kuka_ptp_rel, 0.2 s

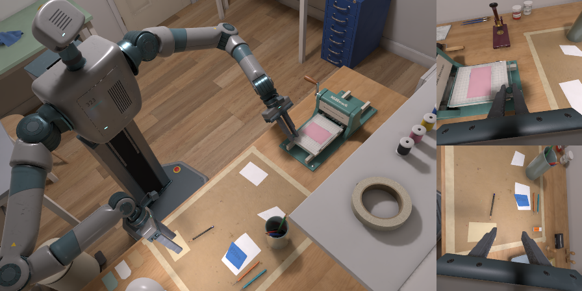R joints 69 55 -94 136 -141 75 16, 521 -214 137, 46 11 -88, 85 -34 40, 70. L joints 16 62 -31 109 -135 51 26, 618 433 79, 61 -12 -78, -19 -98 0, 18. Torso joints 758. Base. Camera 1054 -315 1276, -46 36 -81, 78 60 -17

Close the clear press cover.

R: PTP_REL {A1 0.01, A2 -0.03, A3 0.00, A4 -0.08, A5 0.04, A6 -0.04, A7 -0.04}
L: PTP_REL {A1 0.17, A2 -0.12, A3 -0.13, A4 -0.05, A5 -0.11, A6 0.34, A7 -0.02}
L: GRIP(37.7)
